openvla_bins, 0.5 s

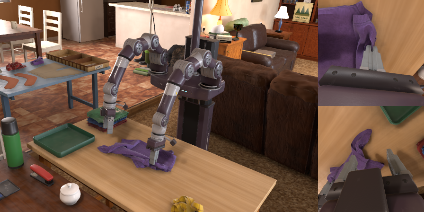R -282 125 1673, -11 96 27, -38 -29 88, 78. L -30 279 1530, -17 96 24, -57 10 -81, 4. Base. Camera 1711, 5 -91 -40

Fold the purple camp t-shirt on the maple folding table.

138 127 126 139 80 111 212 128 128 128 128 128 128 9 128 128 128
